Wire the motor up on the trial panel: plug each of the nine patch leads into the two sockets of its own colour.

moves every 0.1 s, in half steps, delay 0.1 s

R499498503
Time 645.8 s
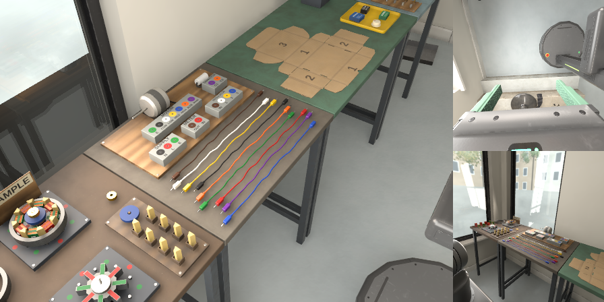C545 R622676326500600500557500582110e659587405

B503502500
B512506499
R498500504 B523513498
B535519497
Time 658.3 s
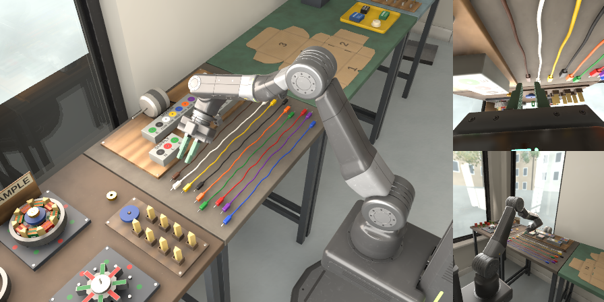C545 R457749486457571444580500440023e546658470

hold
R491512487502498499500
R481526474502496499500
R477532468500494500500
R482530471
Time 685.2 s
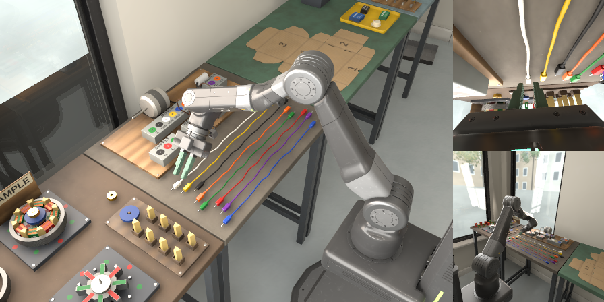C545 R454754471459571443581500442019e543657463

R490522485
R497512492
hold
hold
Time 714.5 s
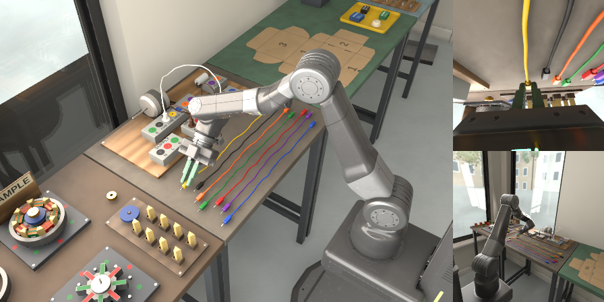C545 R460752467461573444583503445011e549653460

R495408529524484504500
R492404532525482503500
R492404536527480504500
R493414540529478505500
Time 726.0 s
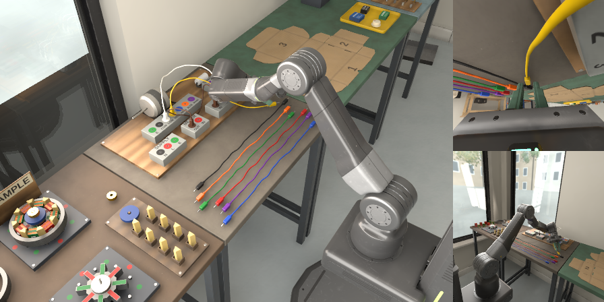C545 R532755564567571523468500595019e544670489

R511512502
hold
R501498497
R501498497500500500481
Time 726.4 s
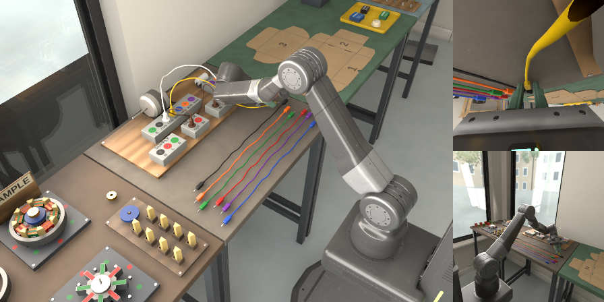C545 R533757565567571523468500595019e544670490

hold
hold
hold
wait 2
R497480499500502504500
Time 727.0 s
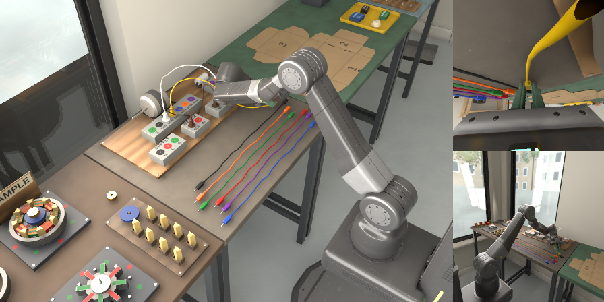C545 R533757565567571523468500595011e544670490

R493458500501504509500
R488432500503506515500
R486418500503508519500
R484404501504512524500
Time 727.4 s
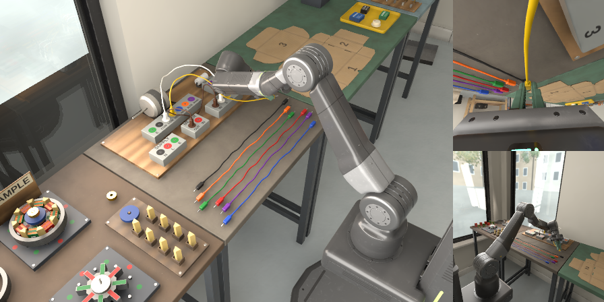C545 R531745565560577521472495596011e549664487

R481398500505514526500
R478402500505514530500
R476412499506514532500
R475430497505516533500
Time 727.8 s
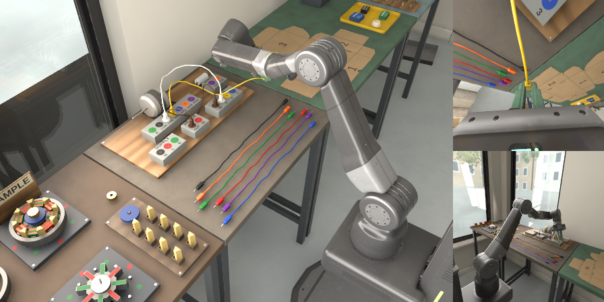C545 R526724565544588519484487598011e555658483

R473448496506516534500
R472466494506516534500
R473476491506516534500
R474482493506516534500
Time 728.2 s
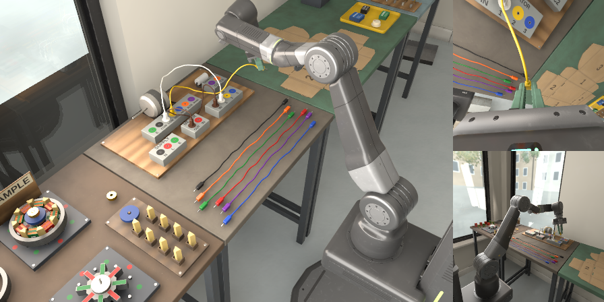C545 R520716565523596518500481598011e560654479

R474482493506516534500
R474484493504516536500
R476486492504516536500
R476486492506516534500
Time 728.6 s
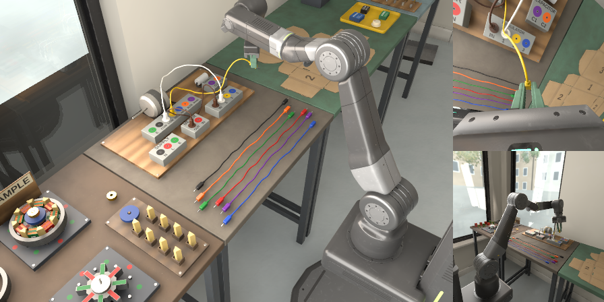C545 R514713563500598520517480596011e566649475

R475486490506516534500
R475484490506516534500
R476484492506514534500
R477486491506514534500
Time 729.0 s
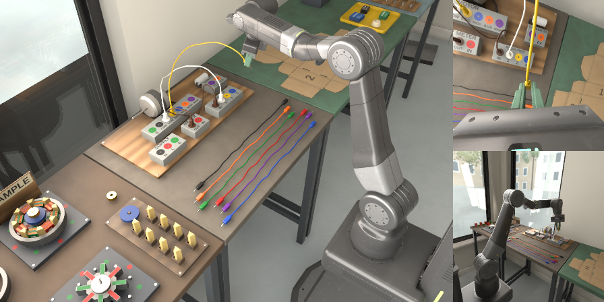C545 R509710562478594525533483593011e572645470

R477488491506516534500
R477488491506516534500
R476494492506516534500
R475514495506516534500
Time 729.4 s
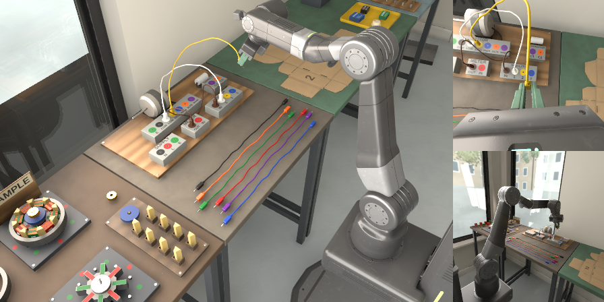C545 R503709560459585533548490587011e577642465

R475540497505514533500
R478566502505512526500
R481582508504508517500
R483586511501506513500
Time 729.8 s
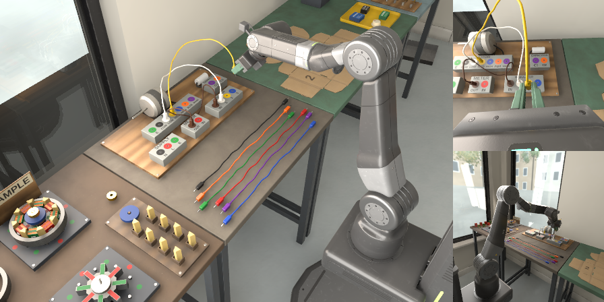C545 R498721561447575539557497582011e576643466

R486584511502504511500
R484574513503504508500
R479560516502504506500
R478540514500502504500
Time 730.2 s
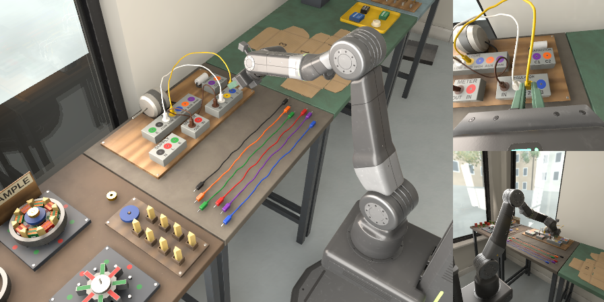C545 R494738565443571542559500580011e570647473

R482520512
R490504507
hold
hold
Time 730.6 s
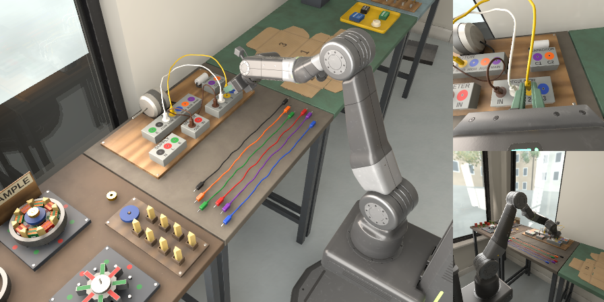C545 R491741567443570542559500580011e567649475

hold
hold
R501500497
R501504497
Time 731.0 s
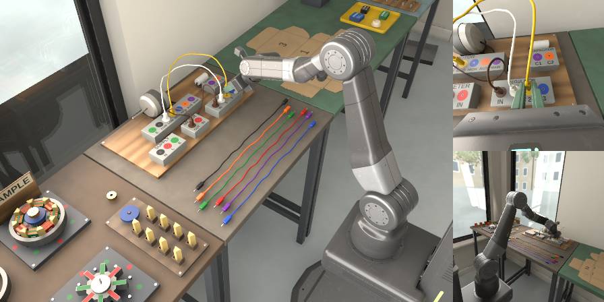C545 R492741566443570542559500580011e567649475

R501514497
R501520497
hold
R502506499
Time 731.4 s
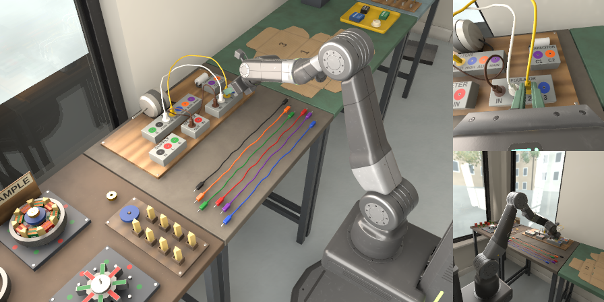C545 R491743566443570542560500580011e566650476

hold
hold
R500514500
R499524498
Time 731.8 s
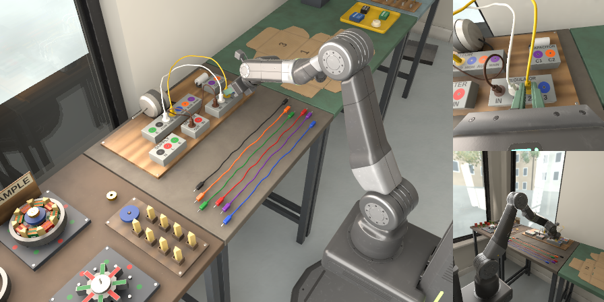C545 R492744566442570542559500580011e566650476

R501530497
R499534498
R499528498498498497500
hold
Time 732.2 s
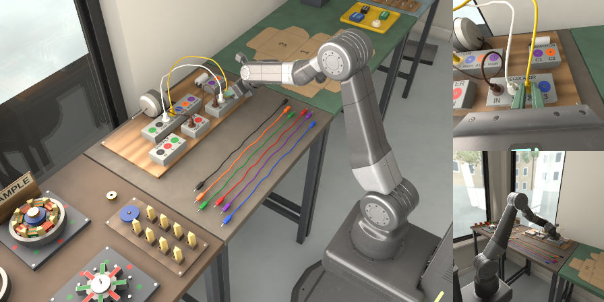C545 R492745566441568544559500580011e565650477

R499516498
R499506498
R501500497
R501498497
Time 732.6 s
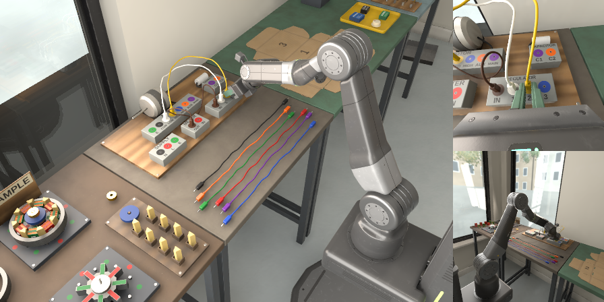C545 R491745566442570543559500581011e566650477

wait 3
R501500497
R501504497500500500510
R501504497499500498508
hold
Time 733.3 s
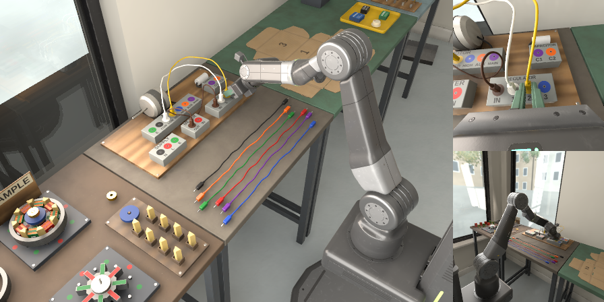C545 R491745566442570543559500581011e565650477

hold
hold
hold
hold
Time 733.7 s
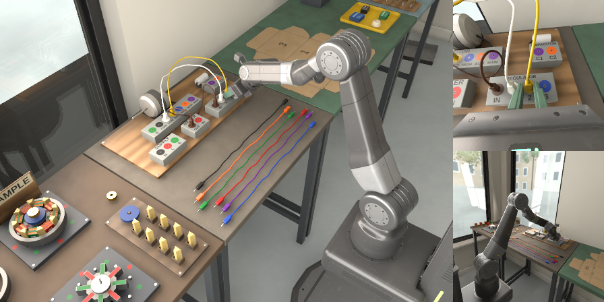C545 R491746566443571542559500581019e565650477

hold
hold
R513484491
R524468482
R535446473497502502500
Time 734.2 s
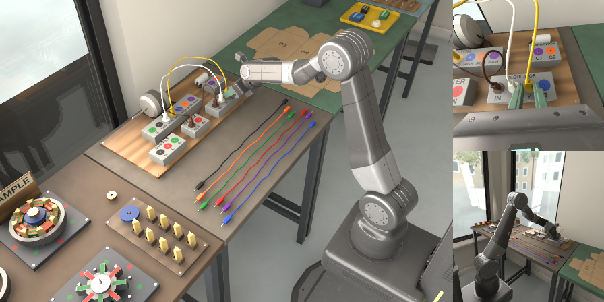C545 R494743564443571542559500581019e568648474

R540430469493506500500
R543416467487510499500
R540408467483512496500
R532410460478516495500
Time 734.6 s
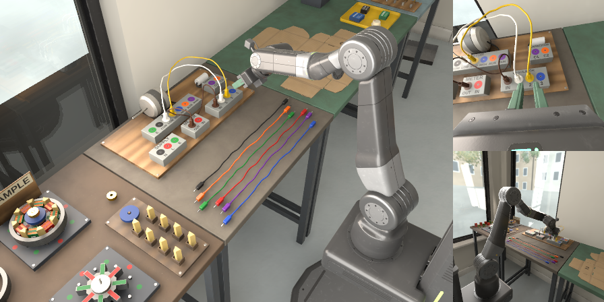C545 R502726558446575539564506577019e578641464

R521424448473518496500
R506450439471520495500
R491476434469522496500
R477494431468522495500
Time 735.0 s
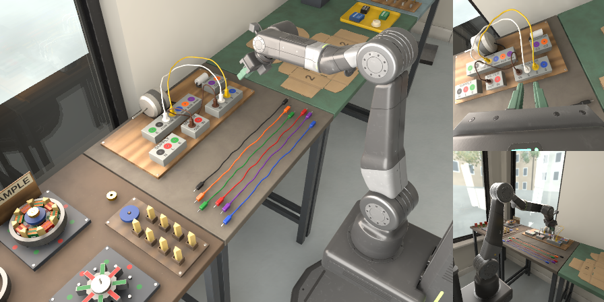C545 R504715546454583530575519563019e583639456

R473502429468522495500
R473508429469522496500
R473506429469522496500
R473506429469522496500
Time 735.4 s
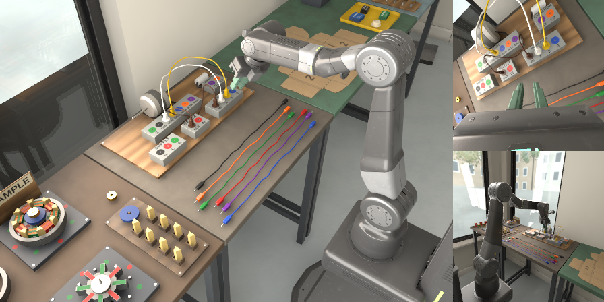C545 R498716531461590517585528544019e581639454

R475506428469522496500
R475508428469520496500
R474506431469520496500
R474506431468522495500
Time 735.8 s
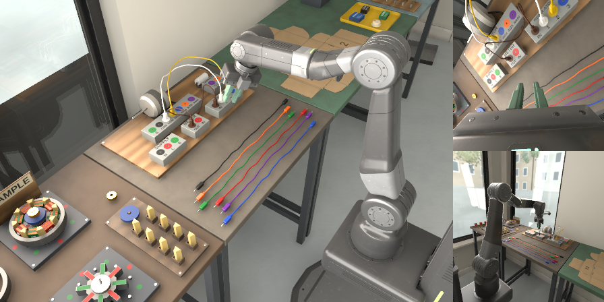C545 R492717516465594502591533523019e579639453

R473506429468522495500
R473506429469522496500
R473506429469520496500
R476506430469520496500
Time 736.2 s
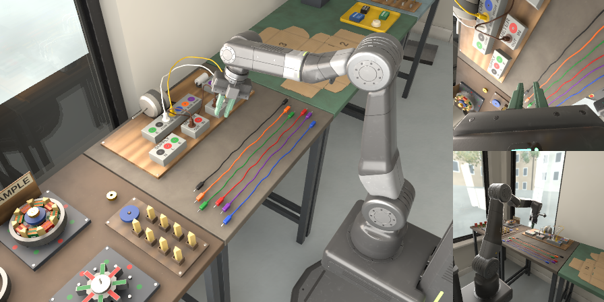C545 R486719501468594485595532500019e575640453

R476506430469522496500
R474506431469522496500
R474508431469522496500
R479516438469522496500
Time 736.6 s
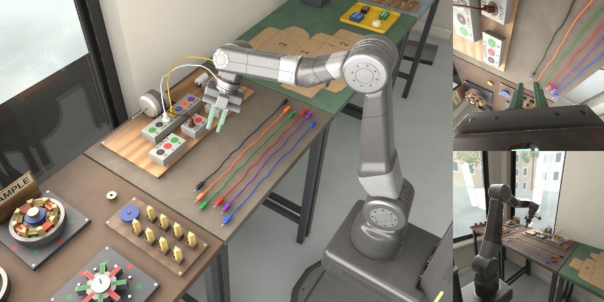C545 R481721486467589470594527477019e573641452

R481524445469522496500
R485538455469522496500
R488552467469522496500
R494568480469520496500
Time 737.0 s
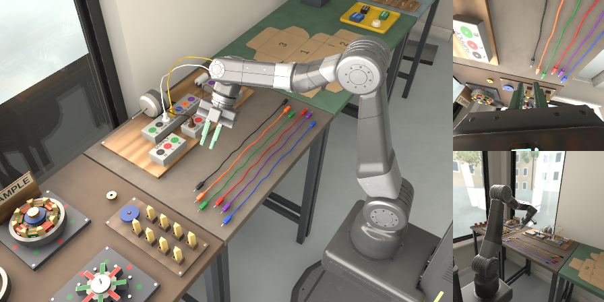C545 R477729476464582456589516457019e569642454

R498576489469520496500
R500574496473518496500
R502566499479516497500
R503548501484512498500
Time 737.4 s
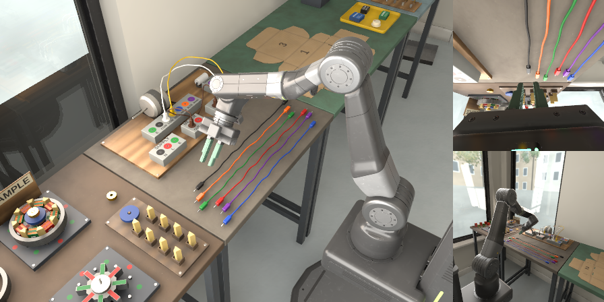C545 R476745474459573445582503443019e561647460

R503532501490508499500
R502514499496504500500
hold
hold
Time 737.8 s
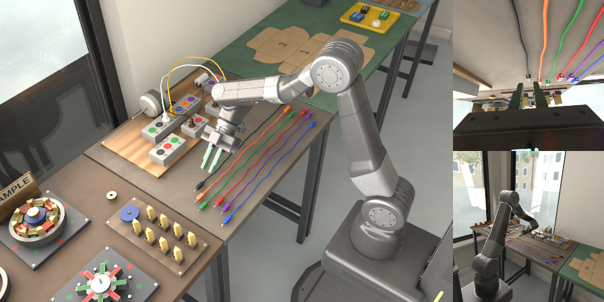C545 R476749474457571443580500440019e559648463

hold
R491510487
R483520473
R479526468
R482526471
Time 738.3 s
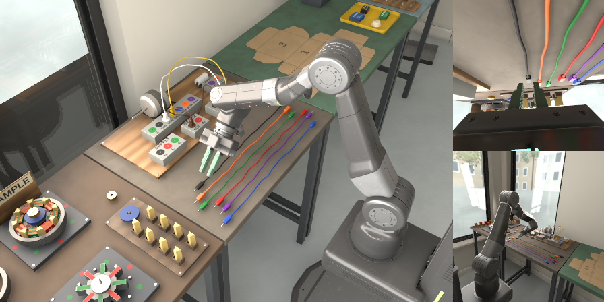C545 R474752471458571443580500440019e556649462

R486524478
R490520485
R495510492500500500500
hold
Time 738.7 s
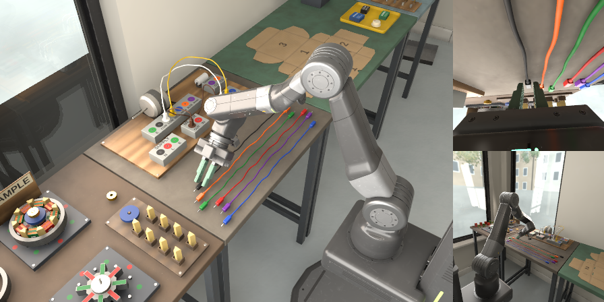C545 R470757467458571443580500440019e552651461

hold
R503500501500500500481
hold
hold
hold
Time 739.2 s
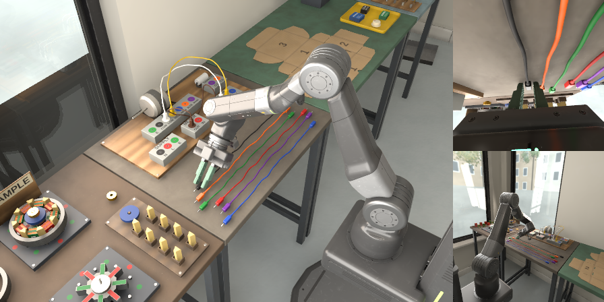C545 R470758467458571443580500440019e552651462

hold
R502498499
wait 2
R499480503506496501500
R496458505511492502500
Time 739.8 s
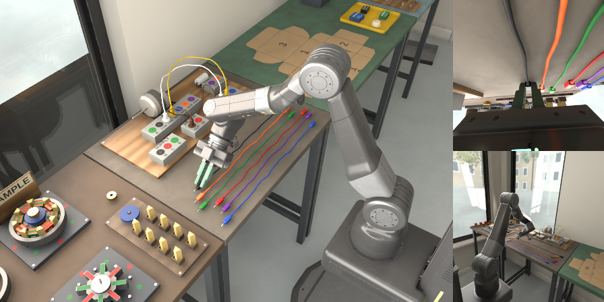C545 R470756467458572444581501441011e553651461

R494434509516488502500
R489420512519486504500
R487406513524484504500
R487400513527482504500
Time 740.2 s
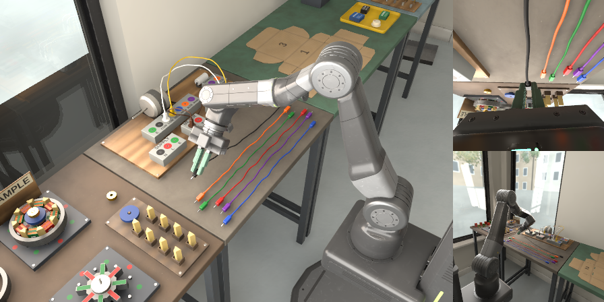C545 R468740469462578451586510450011e559646456

R485404514528480503500
R484416515529478505500
R485434517529478505500
R486450516529478505500
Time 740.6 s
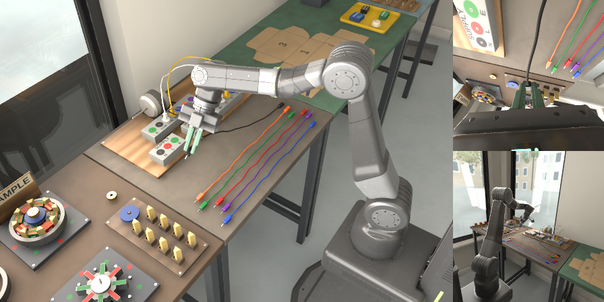C545 R464722473466586463592522468011e563644452

R486466516531478504500
R486476516531478504500
R485482514530478507500
R485484514530478507500
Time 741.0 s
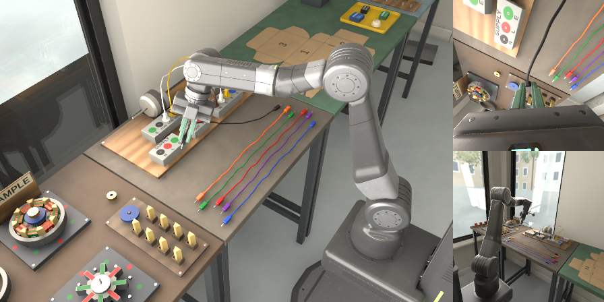C545 R461717476468592478595530490011e562644449

R488486515529480505500
R488488515529480505500
R487486513532478505500
R487486513532478505500
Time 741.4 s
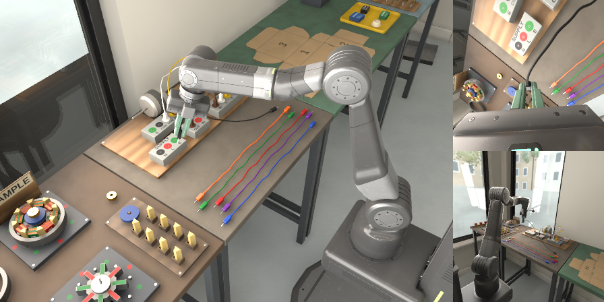C545 R458714480467594494594533512011e561644447

R487486513529478505500
R488488515529478505500
R489488512529478505500
R490486511531480504500
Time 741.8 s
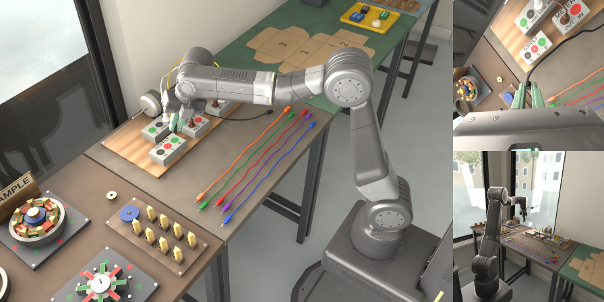C545 R454711482464593509589531534011e561644445

R490486514532480505500
R489488512530478507500
R490490511529478505500
R490488511529478505500
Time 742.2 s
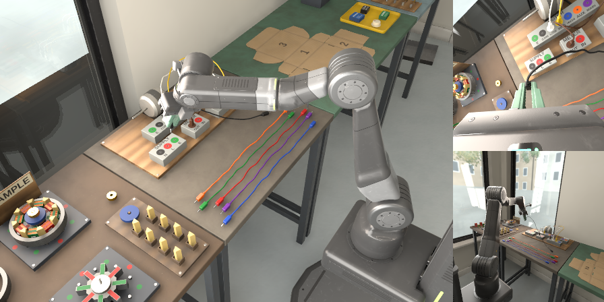C545 R452709485458588523581524554011e563643443

R489490512530478507500
R489498512532478505500
R487520513531480504500
R484544515529480505500
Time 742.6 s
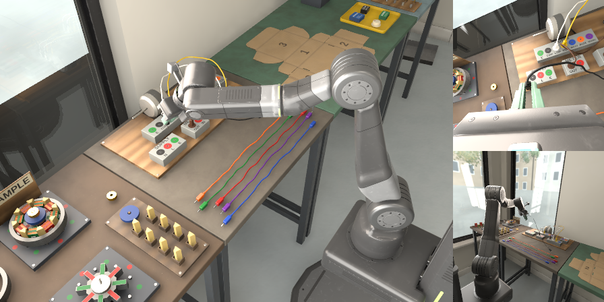C545 R449710488451580535570512571011e563643442

R483568514522484505500
R484580513517488504500
R486586511513492501500
R486584511511492502500
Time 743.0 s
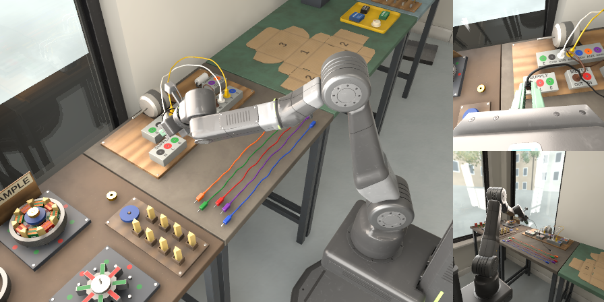C545 R445726491446573541562503578011e556646443

R482572512508494502500
R479558516506496501500
R479538516
R484520515501498502500
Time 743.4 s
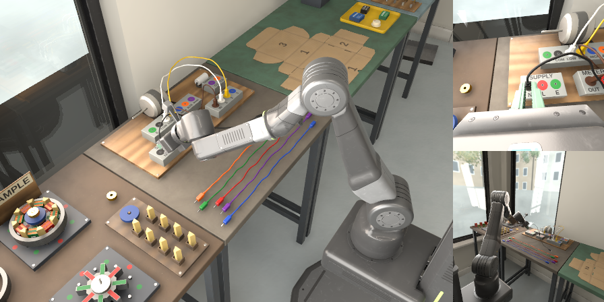C545 R440740494444571542560499580011e547651446

hold
R499498503
hold
hold
